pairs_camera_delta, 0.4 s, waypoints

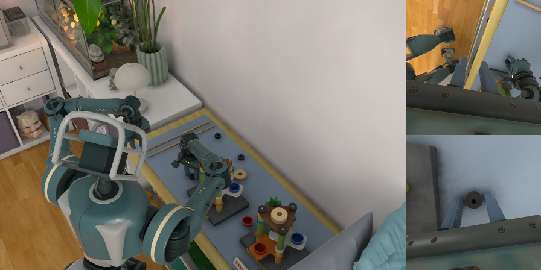R -47 177 1952, 3 73 68, -83 -36 43, 41. L -255 49 1748, 3 74 68, 78 -44 44, 25. Base. Camera 1480, -3 -73 -68

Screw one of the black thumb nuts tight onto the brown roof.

R: position x=+0 y=+1 z=+1 rotation rx=+0.1 ry=-0.2 rz=-0.2 grip=-10 | base forward=+0 left=+0 turn_left=+0.0
